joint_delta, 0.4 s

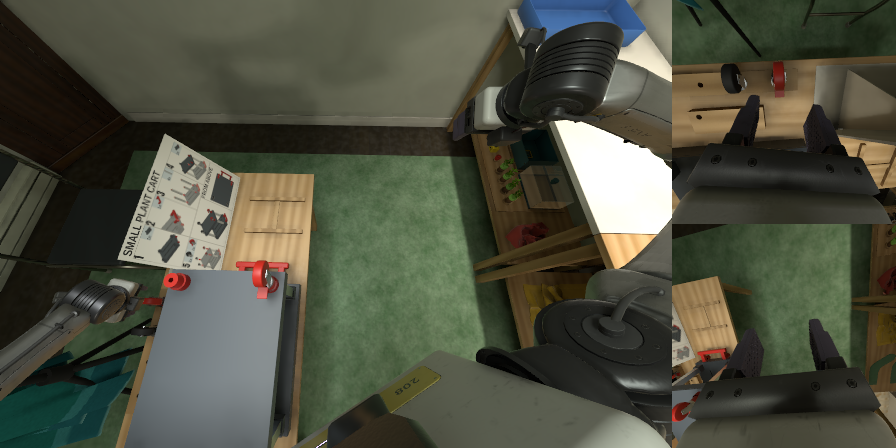R joints 43 86 -25 138 -103 99 76, 369 -416 528, 37 -21 -91, -49 -87 0, 58. L joints 81 58 -121 91 58 -52 -80, 517 456 189, 23 25 -94, 74 -67 0, 56. Torso joints 511. Base. Head -29 69. Camera 209 -27 874, 32 -17 -93, -48 -88 0

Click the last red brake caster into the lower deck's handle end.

R497502498501498495501500 L419432508378511533592500 T502 B500500500
